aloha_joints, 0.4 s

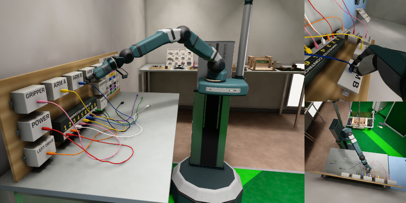R joints 49 50 63 1 -71, 589 -637 273, 1 -87 -49, 100 1 0, 0, tips 13 41 124, 18 52 126, 6 44 64. Torso joints 635. Base. Camera 1489 -101 491, -93 -21 -31, -22 98 -1
[0.849, 0.870, 1.094, 0.013, -1.236, 0.00, 0.013, 0.041, 0.124, 0.018, 0.052, 0.126, 0.006, 0.044, 0.064, 0.635, 0.000, 0.000, 0.000]

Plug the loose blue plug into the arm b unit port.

[0.861, 0.917, 1.015, 0.046, -1.238, 0.00, 0.017, 0.056, 0.118, 0.020, 0.036, 0.119, 0.006, 0.045, 0.063, 0.635, 0.000, 0.000, -0.002]
